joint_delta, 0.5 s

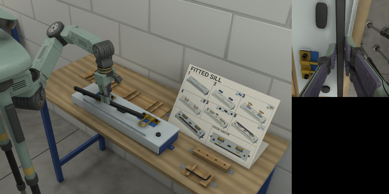R joints -39 111 66 127 58 96 -18, 509 -173 137, 0 0 -100, -97 -26 0, 13. Torso joints 618. Base. Camera -132 -1146 976, 54 60 -59, 74 -67 1

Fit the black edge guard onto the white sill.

R589494527482526489511487 B500500500
